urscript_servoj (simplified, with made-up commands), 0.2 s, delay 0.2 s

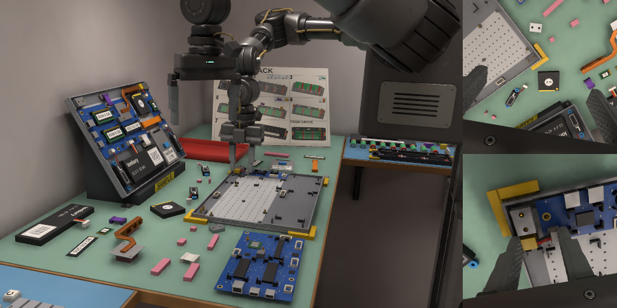R joints 91 23 -112 113 -69 -7 85, 446 -159 852, -1 1 -100, -100 -6 1, 39. L joints 125 25 -115 127 -64 20 143, 424 174 1053, 0 0 -100, 73 69 0, 110. Torso joints 742. Base. Camera 95 987 1222, 30 -91 -27, -95 -32 3
right: servoj([1.5887, 0.3963, -1.9565, 1.9636, -1.1983, -0.1192, 1.4820])
right: rq_move(166)
left: servoj([2.1774, 0.4336, -2.0036, 2.2109, -1.1206, 0.3462, 2.4910])
left: rq_move(0)
set_torso([0.742])
set_base([0.000, 0.000, 0.0000])

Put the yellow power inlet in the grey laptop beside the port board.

right: servoj([1.5932, 0.3991, -1.9543, 1.9664, -1.2012, -0.1155, 1.4824])
right: rq_move(131)
left: servoj([2.1751, 0.4351, -2.0008, 2.2113, -1.1236, 0.3450, 2.1156])
set_base([0.000, 0.000, 0.0001])
